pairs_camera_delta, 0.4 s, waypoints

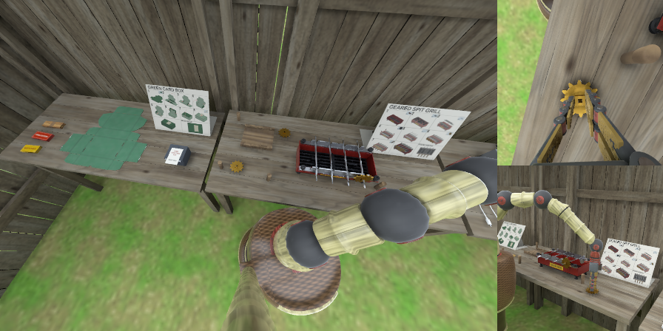R 848 186 896, 0 47 88, -22 -86 46, 22. Base. Camera 919, -1 -47 -88

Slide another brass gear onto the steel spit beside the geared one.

position x=-30 y=-4 z=-33 rotation rx=+0.1 ry=+0.1 rz=+0.0 grip=-21 | base forward=+0 left=+0 turn_left=+0.0
